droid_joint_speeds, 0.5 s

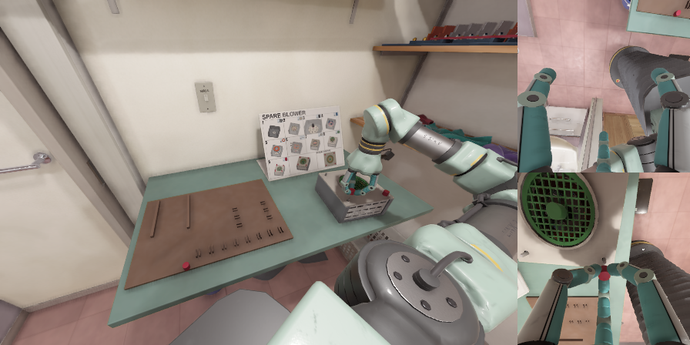R joints 94 112 -76 116 -134 135 8, 198 -577 145, 0 0 -100, -58 81 0, 11, tips 0 -12 145, 12 7 145, -12 7 146. L joints 131 54 -83 116 -109 148 -66, 318 265 347, 0 0 -100, 22 -98 0, 142, tips 0 82 147, 71 -41 147, -71 -41 147. Torso joints 326. Base. Head -42 36. Camera 87 -60 527, 60 -54 -59, -67 -74 0

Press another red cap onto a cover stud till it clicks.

[0.00, 0.01, -0.01, 0.00, 0.01, -0.02, 0.00, 0.94, 0.000, -0.001, 0.002, -0.001, 0.002, 0.000, 0.000, -0.003, 0.000, 0.00, 0.00, 0.00, 0.01, 0.00, 0.00, 0.00, 0.00, 0.000, 0.000, 0.000, 0.000, 0.000, 0.000, 0.000, 0.000, 0.000, 0.000, 0.000, 0.000, 0.000, 0.00, 0.00]
